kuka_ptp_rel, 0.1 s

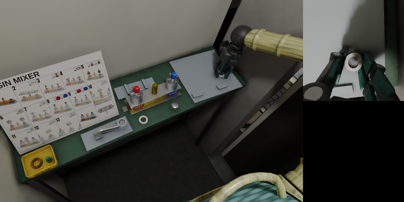R joints 151 48 18 102 -56 -67 41, 703 -454 27, 0 0 -100, -32 -95 0, 33. Torso joints 465. Base. Camera 147 155 832, 50 -22 -84, -29 -95 8

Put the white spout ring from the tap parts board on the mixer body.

PTP_REL {A1 0.81, A2 -0.09, A3 0.27, A4 -0.19, A5 0.38, A6 -1.02, A7 -1.59}
GRIP(33.3)
